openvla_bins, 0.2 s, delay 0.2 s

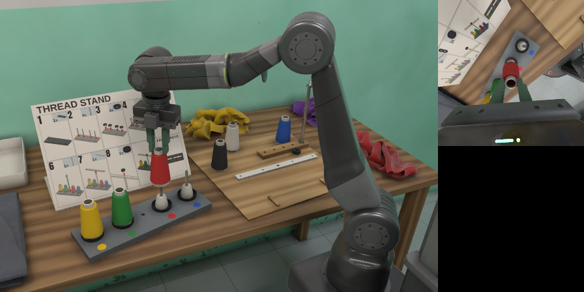R -156 5 1120, -3 87 49, 96 16 -22, 26. Base. Camera 777, 3 -87 -50

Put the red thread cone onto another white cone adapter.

127 149 140 128 128 128 46 128 128 128
